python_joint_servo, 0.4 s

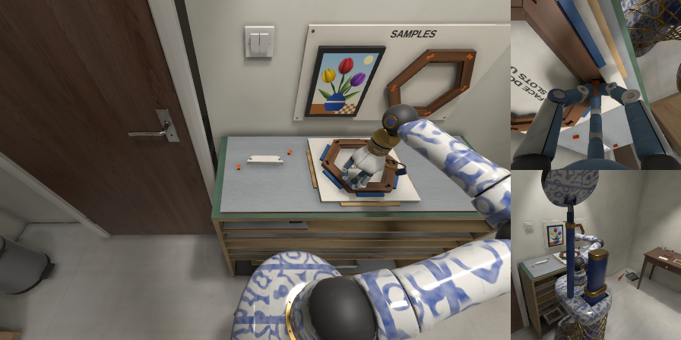R joints 82 74 96 107 -64 90 -94, 435 -168 68, -5 14 -99, -49 86 14, 5, tips 0 -11 146, 9 5 147, -9 5 146. Torso joints 504. Base. Head 0 52. Camera 16 151 662, 62 0 -78, 0 -100 0
arm.servo_j([1.430, 1.284, 1.673, 1.870, -1.125, 1.562, -1.636])
arm.gripper.move(0.005)
arm.move_thumb(0.000, -0.011, 0.146)
arm.move_index(0.009, 0.005, 0.147)
arm.move_middle(-0.009, 0.005, 0.146)
torso.move(0.504)
base.move(0.000, 0.000, 0.000)
head.move(-0.001, 0.900)

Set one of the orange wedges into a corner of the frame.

arm.servo_j([1.432, 1.287, 1.668, 1.871, -1.129, 1.558, -1.638])
arm.gripper.move(0.000)
arm.move_thumb(0.000, -0.005, 0.143)
arm.move_index(0.002, 0.000, 0.143)
arm.move_middle(-0.002, 0.002, 0.143)
head.move(-0.003, 0.900)
